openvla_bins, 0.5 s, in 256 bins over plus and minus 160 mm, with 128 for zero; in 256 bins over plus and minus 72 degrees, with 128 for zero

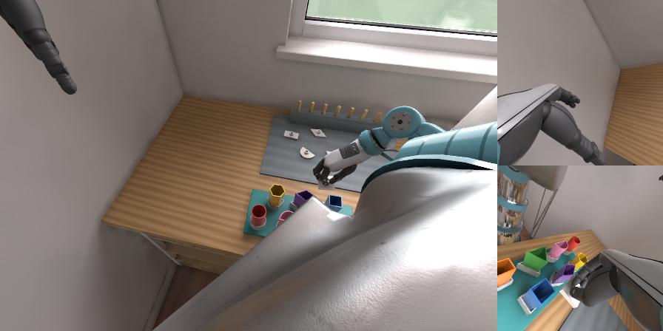R 225 42 608, -1 58 81, -100 3 -3, 4, tips 16 38 123, 22 55 124, 4 60 125. L -266 -138 299, 0 59 81, 64 62 -45, 96, tips 15 12 123, 21 -106 124, 4 -106 125. Base. Head -40 54. Camera 659, 0 -59 -81

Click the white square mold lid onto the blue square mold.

145 151 111 129 127 127 0 128 126 129 128 130 129 128 128 128 128 128 128 128 128 128 255 128 128 128 128 128 128 128 128 128 128 128 128 128 128
